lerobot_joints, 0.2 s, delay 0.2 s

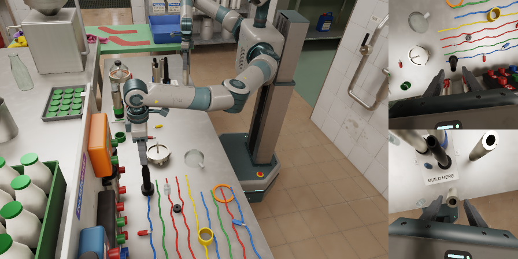R joints 113 47 -111 137 -82 76 98, 420 -205 131, 0 0 -100, -20 -98 0, 68. L joints 101 60 -89 51 87 -102 -5, 630 680 212, -1 0 -100, -7 100 0, 56. Torso joints 600. Base. Camera 531 1359 888, -9 -77 -64, -100 9 4
{"right_j1.pos": 113.1, "right_j2.pos": 47.0, "right_j3.pos": -111.1, "right_j4.pos": 137.2, "right_j5.pos": -82.1, "right_j6.pos": 76.1, "right_j7.pos": 97.9, "right_grip.pos": 53, "left_j1.pos": 101.3, "left_j2.pos": 60.0, "left_j3.pos": -88.6, "left_j4.pos": 51.2, "left_j5.pos": 87.1, "left_j6.pos": -102.4, "left_j7.pos": -5.1, "left_grip.pos": 44, "t1.pos": 600.0, "forward.pos": 0.0, "left.pos": 0.0, "turn_left.pos": 0.0}

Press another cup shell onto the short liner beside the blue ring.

{"right_j1.pos": 107.9, "right_j2.pos": 46.4, "right_j3.pos": -113.5, "right_j4.pos": 137.7, "right_j5.pos": -89.3, "right_j6.pos": 74.0, "right_j7.pos": 100.1, "right_grip.pos": 53, "left_j1.pos": 101.4, "left_j2.pos": 60.1, "left_j3.pos": -88.6, "left_j4.pos": 51.3, "left_j5.pos": 87.1, "left_j6.pos": -102.4, "left_j7.pos": -5.1, "left_grip.pos": 44, "t1.pos": 599.9, "forward.pos": 0.0, "left.pos": 0.0, "turn_left.pos": 0.0}
